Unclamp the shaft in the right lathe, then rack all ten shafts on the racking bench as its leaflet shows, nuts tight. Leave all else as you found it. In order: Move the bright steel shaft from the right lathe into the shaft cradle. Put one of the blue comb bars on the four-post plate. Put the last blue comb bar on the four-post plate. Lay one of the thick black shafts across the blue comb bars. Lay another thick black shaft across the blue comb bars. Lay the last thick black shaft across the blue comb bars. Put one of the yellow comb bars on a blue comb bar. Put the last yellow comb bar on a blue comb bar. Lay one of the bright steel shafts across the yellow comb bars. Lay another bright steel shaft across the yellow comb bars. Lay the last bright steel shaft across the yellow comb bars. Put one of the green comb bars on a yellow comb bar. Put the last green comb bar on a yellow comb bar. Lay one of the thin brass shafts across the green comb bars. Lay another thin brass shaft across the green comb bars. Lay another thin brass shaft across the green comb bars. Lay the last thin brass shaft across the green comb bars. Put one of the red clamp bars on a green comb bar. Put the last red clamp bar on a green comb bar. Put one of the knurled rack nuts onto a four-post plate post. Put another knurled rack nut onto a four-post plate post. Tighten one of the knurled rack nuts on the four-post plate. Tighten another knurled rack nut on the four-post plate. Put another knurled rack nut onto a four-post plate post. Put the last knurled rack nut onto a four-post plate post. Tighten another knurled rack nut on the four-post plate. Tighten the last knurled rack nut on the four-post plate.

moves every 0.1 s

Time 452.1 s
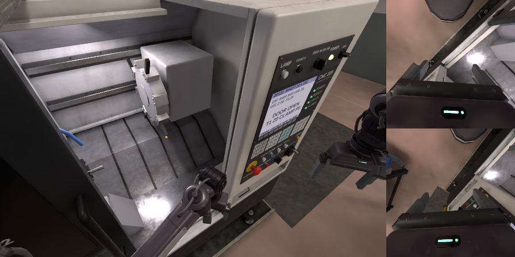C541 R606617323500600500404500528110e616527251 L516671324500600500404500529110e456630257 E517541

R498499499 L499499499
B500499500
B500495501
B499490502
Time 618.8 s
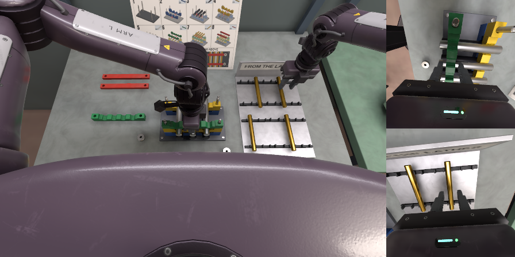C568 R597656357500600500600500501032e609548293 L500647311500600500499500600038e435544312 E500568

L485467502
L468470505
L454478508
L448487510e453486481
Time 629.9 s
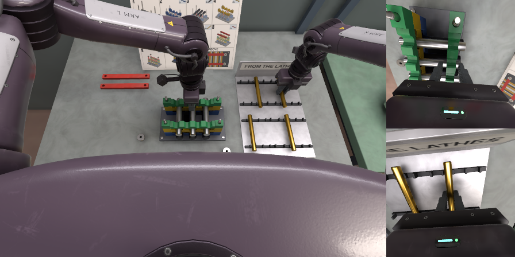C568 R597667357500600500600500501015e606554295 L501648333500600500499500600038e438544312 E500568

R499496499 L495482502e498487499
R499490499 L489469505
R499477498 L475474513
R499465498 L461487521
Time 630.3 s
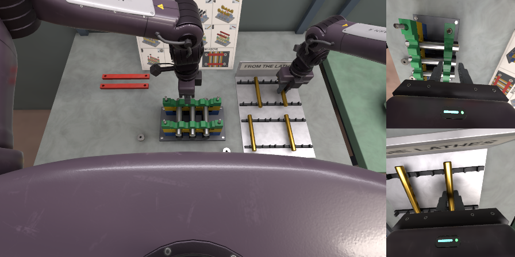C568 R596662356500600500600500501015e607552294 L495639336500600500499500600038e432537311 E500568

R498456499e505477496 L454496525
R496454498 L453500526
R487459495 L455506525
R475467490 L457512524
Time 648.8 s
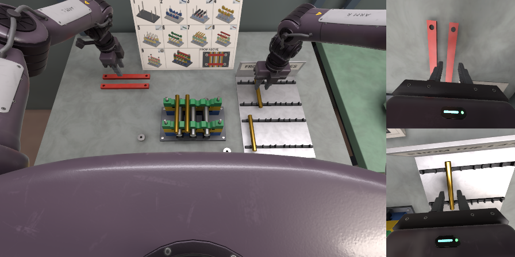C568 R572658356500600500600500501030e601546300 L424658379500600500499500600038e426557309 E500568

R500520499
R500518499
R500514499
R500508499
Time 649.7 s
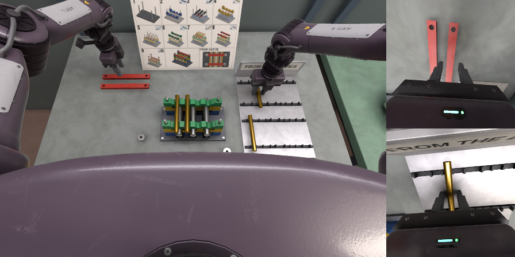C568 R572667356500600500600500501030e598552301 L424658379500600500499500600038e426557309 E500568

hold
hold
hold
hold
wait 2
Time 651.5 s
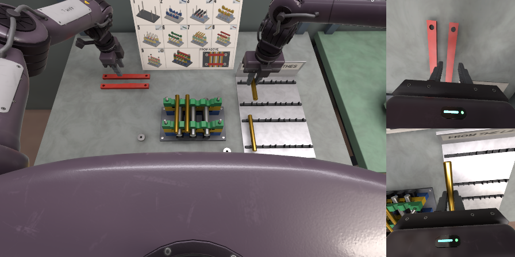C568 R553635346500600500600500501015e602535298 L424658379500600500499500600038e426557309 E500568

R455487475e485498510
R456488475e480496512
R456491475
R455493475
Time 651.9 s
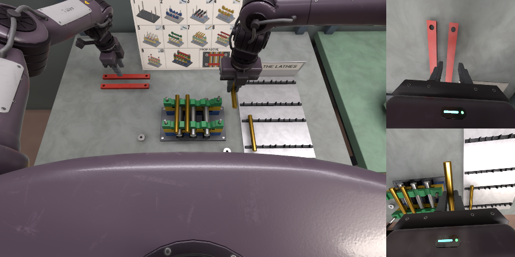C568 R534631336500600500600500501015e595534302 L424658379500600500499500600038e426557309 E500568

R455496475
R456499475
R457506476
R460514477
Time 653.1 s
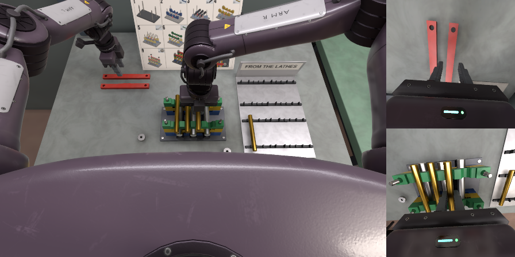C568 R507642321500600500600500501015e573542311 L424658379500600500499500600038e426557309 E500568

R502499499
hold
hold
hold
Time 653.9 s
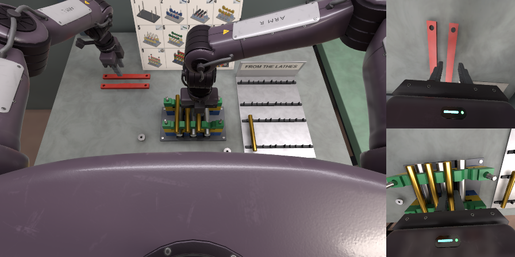C568 R507646321500600500600500501015e573544311 L424658379500600500499500600038e427557309 E500568

R501504499
hold
hold
R501499499
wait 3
R501499499500500500515
hold
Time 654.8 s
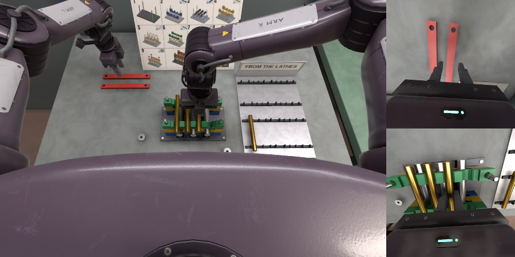C568 R507647321500600500600500501015e572545312 L424658379500600500499500600038e427557309 E500568

hold
hold
hold
hold
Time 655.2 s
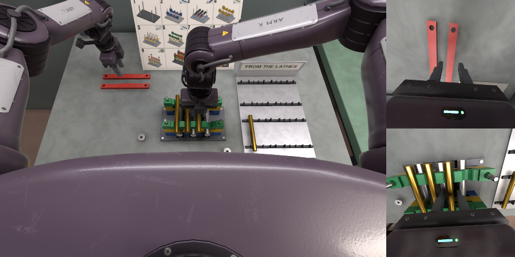C568 R507647321500600500600500501030e572544312 L424658379500600500499500600038e427557309 E500568

R502494498
R505478498
R513467496
R527469493
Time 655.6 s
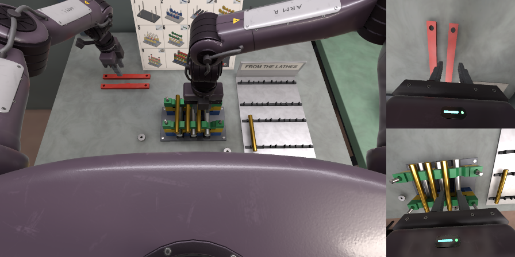C568 R511637320500600500600500501030e577540310 L424658379500600500499500600038e427557309 E500568

R540477490
R546485489
R547493489500500500500
R547501489e540497477
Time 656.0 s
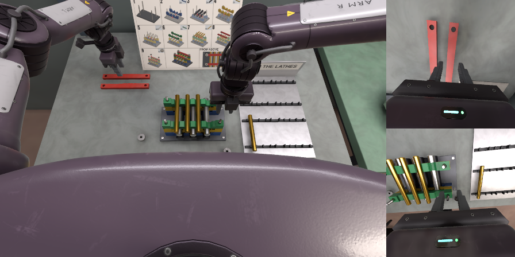C568 R530632316500600500600500501030e595536303 L424658379500600500499500600038e426557309 E500568

R544510489
R539522490
R535531491
R534534492
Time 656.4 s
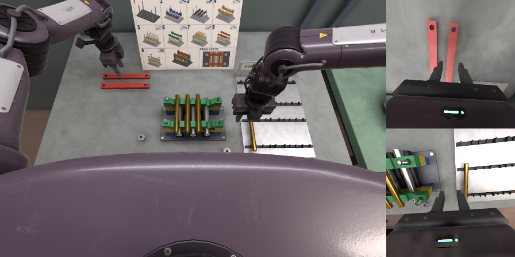C568 R547643313500600500600500501030e609539293 L424658379500600500499500600038e426557309 E500568

R534534492
R533534492
R528528493
R515515496
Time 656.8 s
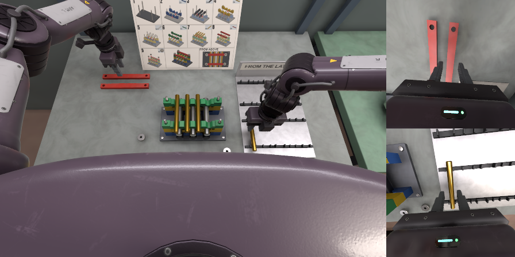C568 R560656310500600500600500501030e617546285 L424658379500600500499500600038e426557309 E500568

hold
hold
hold
hold
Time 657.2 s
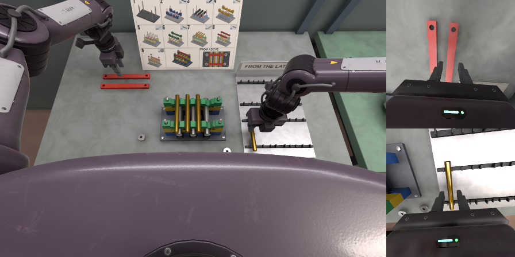C568 R560656310500600500600500501030e618547285 L424658379500600500499500600038e426557309 E500568

hold
R499498499
hold
R499499499
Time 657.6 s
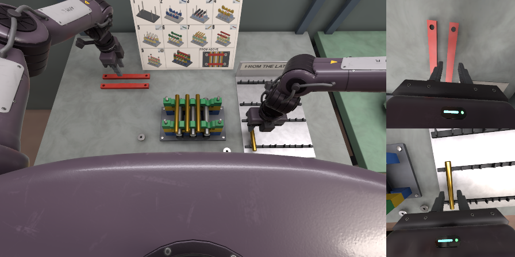C568 R560656310500600500600500501030e617546285 L424658379500600500499500600038e426557309 E500568

hold
hold
R499508499
R499517499
R500520499
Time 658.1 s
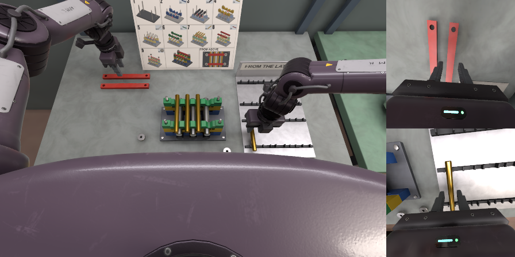C568 R560660310500600500600500501030e616548286 L424658380500600500499500600038e426557309 E500568

R500519499
R500514499
R500508499e499510500
R500503498e500507499
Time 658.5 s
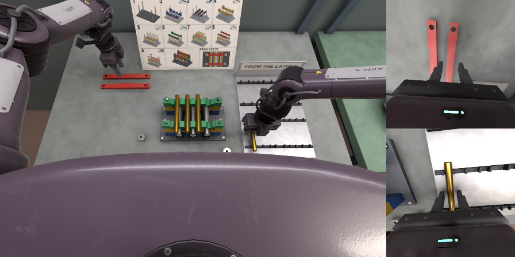C568 R560666310500600500600500501030e615552287 L424658379500600500499500600038e426557309 E500568

hold
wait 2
R500500499500500500470
hold
hold
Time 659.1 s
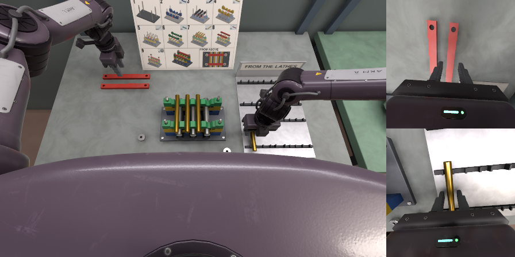C568 R560667310500600500600500501030e615553287 L424658379500600500499500600038e426557309 E500568

hold
hold
hold
R499497499
R499495499
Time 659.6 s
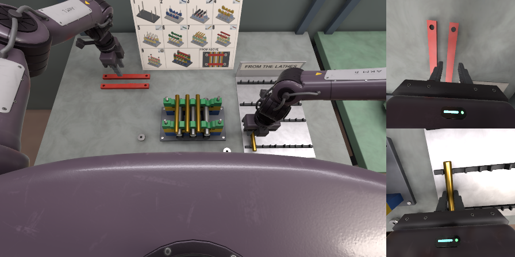C568 R560667310500600500600500501015e615553287 L424658379500600500499500600038e426557309 E500568

R498486500
R495473501
R487463502
R477460505
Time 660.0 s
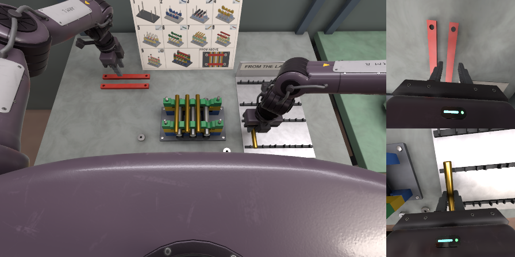C568 R557657311500600500600500501015e616549286 L424658379500600500499500600038e426557309 E500568

R469460507e481483520
R466460508e478482522
R465461508e477483521
R465462508e473481521
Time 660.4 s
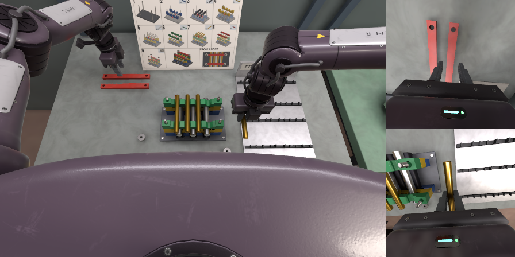C568 R543640314500600500600500501015e608542294 L424658379500600500499500600038e426557309 E500568

R462469509e465477523
R456481510e458483525
R454495511e456494524
R455505512e458502521
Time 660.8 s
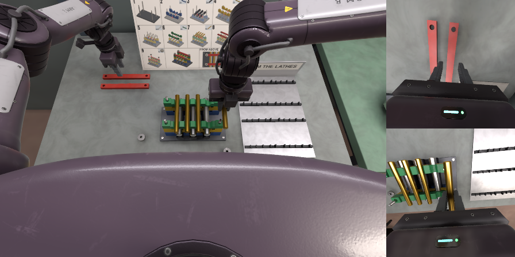C568 R525631319501600500600499501015e591535305 L424658379500600500499500600038e426557309 E500568

R468517508
R486529503
R499527499
R503513498
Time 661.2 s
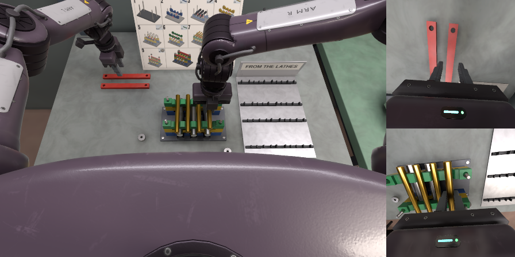C568 R516641321501600500600499501015e582540309 L424658379500600500499500600038e427557309 E500568

hold
hold
hold
hold
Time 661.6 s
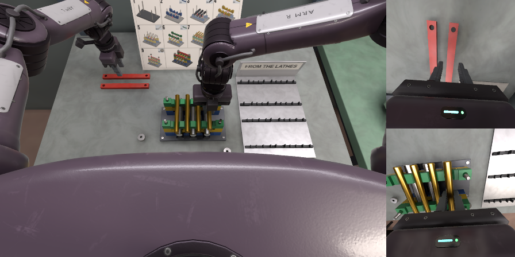C568 R516642322500600500600500501015e582541309 L424658379500600500499500600038e426557309 E500568

R501499499
R502500499
hold
R502499498
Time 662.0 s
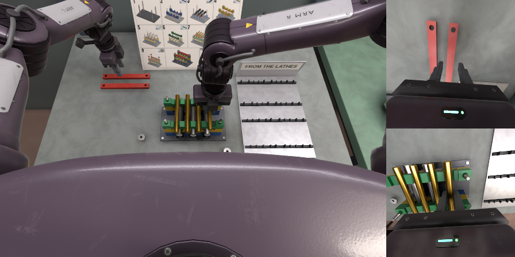C568 R517642322500600500600500501015e582541309 L424658379500600500499500600038e426557309 E500568

hold
hold
R500504499 L501507497
R500509499 L502516496
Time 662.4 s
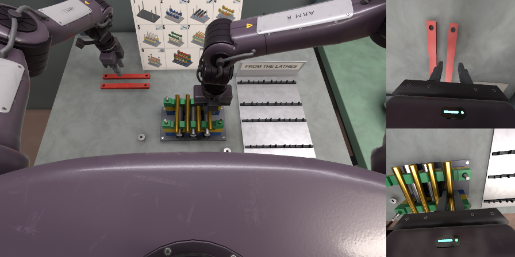C568 R517643322500600500600500501015e582542309 L424659380500600500499500600038e427558309 E500568

R501510498 L502519496
R501507499 L500517497
L501513496
L502508496
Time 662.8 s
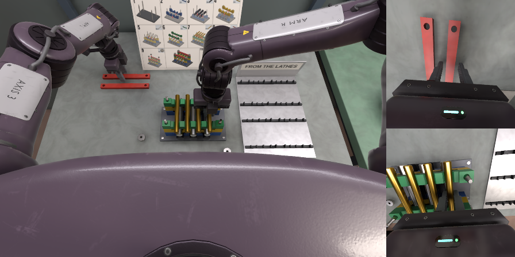C568 R517647321500600500600500501015e581544309 L424668379500600500499500600038e433566309 E500568

hold
L501499496
hold
hold
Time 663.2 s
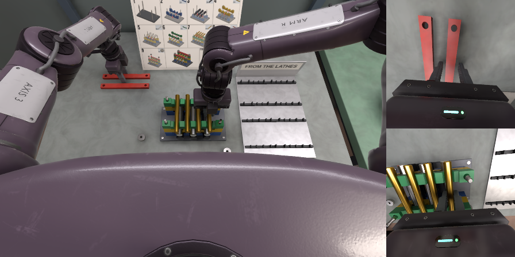C568 R517647321500600500600500501015e581544309 L424669379500600500499500600038e434567309 E500568

R501500499501500500521 L500498496500500500462
hold
hold
hold
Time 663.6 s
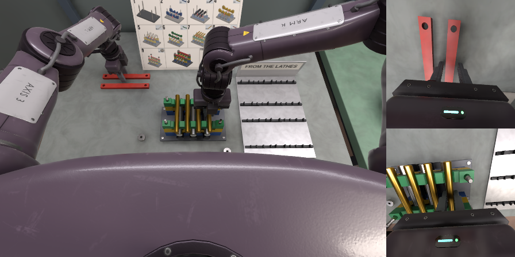C568 R517647321500600501600500501019e581544309 L424669380500600500499500600028e435567309 E500568

hold
hold
R501496499
R506482498500498500500 L501495496
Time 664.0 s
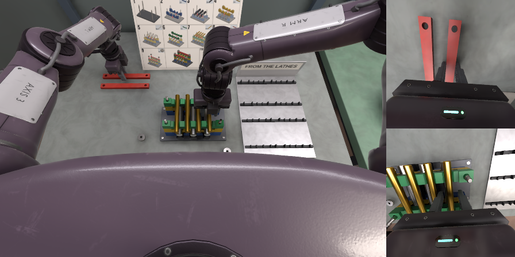C568 R517646321500600501600500501036e582543309 L424669380500600500499500600022e435567309 E500568

R514468496500496500500 L502491495
R530467494500491500500 L508482490
R544474491500486500500e539481479 L517475484
R550483490499483500500e543485474 L529472479
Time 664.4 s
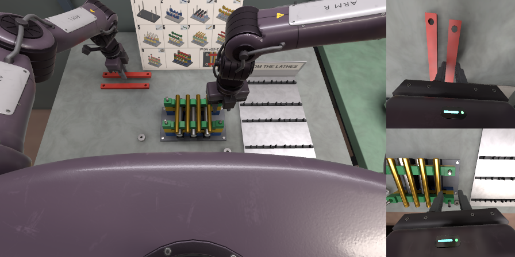C568 R529634319500600501599500514036e595535303 L428663377500600500499500600022e425559308 E500568

R553489490499482500500e544489469 L539475473
R554493491500482500500 L542478472
R553494491500483500500 L542480473
R553495491500483499500 L541480473
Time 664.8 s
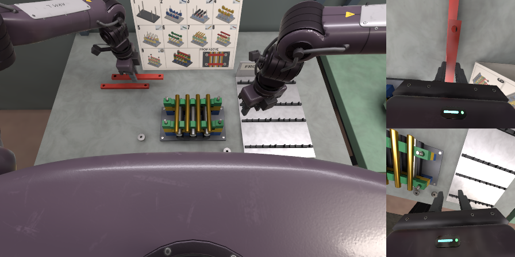C568 R552630316499600501592500540036e614533287 L445653366500600500499500600022e415550306 E500568

R553495491500482499500 L541480473
R551495490500482500500 L540479474e505489503
R546496490500484500500 L541480473
R528498494500490499500 L540480473
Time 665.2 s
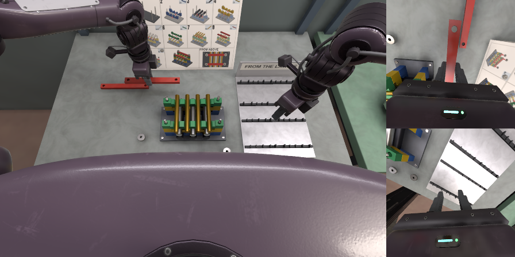C568 R574629313499600501578500562036e627537266 L462645355500600500499500600022e415545306 E500568

R509500498 L540480474
R499499500 L539480475e517484506
R498499500e498496505 L538481474e522481506
L540481473e524479506
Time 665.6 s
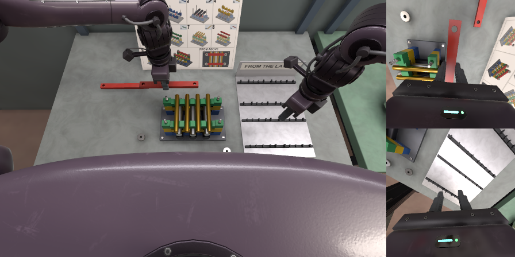C568 R576629312500600500576500565036e628537265 L480636344500600500499500600022e422540308 E500568

R499499498500500500500 L541484472e527484506
L540493472
R499499499 L536500476
L521502486
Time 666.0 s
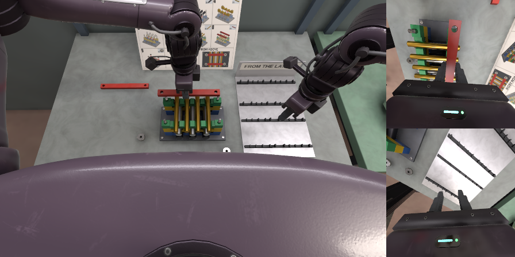C568 R576629312500600500576500565036e627537265 L497633334500600500499500600022e432536311 E500568

hold
L498499499
hold
hold
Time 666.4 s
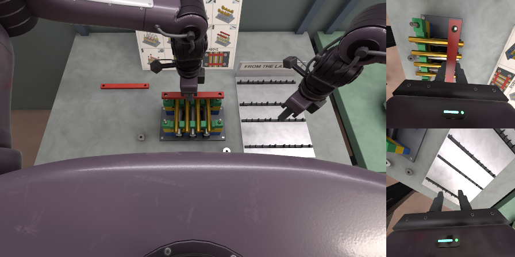C568 R576629312500600500576500565036e628537265 L499633332500600500499500600022e434537311 E500568

hold
L500499500
L499500501
hold
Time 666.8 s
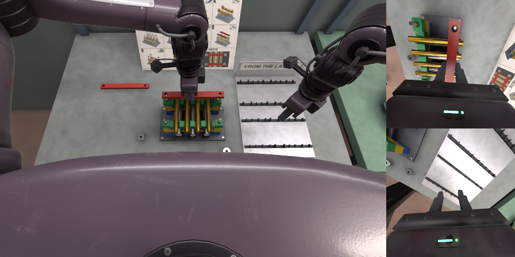C568 R576629312500600500576500565036e627537265 L499633333500600500499500600022e434537311 E500568

hold
L498499499
hold
hold
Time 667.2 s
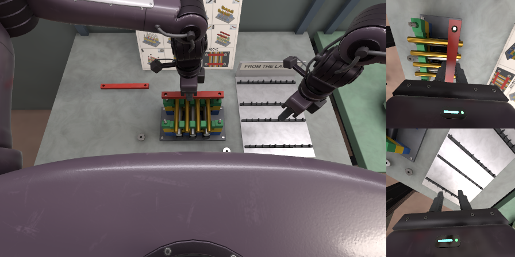C568 R576629312500600500576500565036e628537265 L499634333500600500499500600022e434537311 E500568

L498501499
L498502499501500500500
L498503499
L499504499
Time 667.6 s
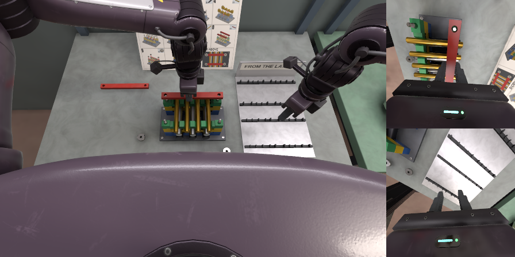C568 R576629312500600500576500565036e628537265 L499635333500600500499500600022e434538311 E500568

L499505499
L499505499
L499504499
L499504499
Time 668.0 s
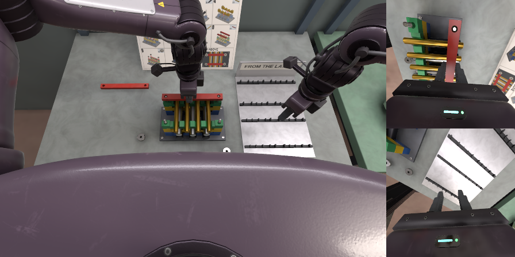C568 R576629312500600500576500565036e628537265 L499637333500600500499500600022e434539312 E500568

L499504499
L499504499
L499504499
L499504499
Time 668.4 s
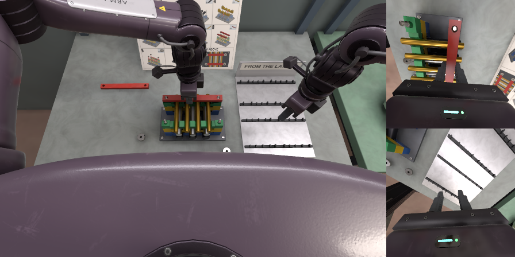C568 R576629312500600500576500565036e628537265 L499640333500600500499500600022e434541312 E500568

L499504499
L499504498
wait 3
L499500499500500500517
hold
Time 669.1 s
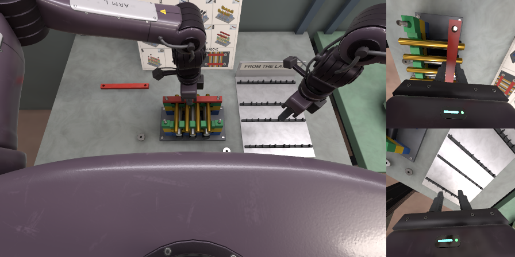C568 R576629312500600500576500565036e628537265 L499641333500600500499500600022e435542312 E500568

hold
hold
hold
hold
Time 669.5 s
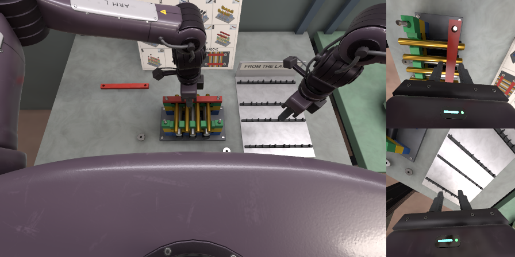C568 R576629312500600500576500565036e628537265 L499641333500600500499500600039e435542312 E500568

L495494500
L485481505
L474474510
L461480515e473486492
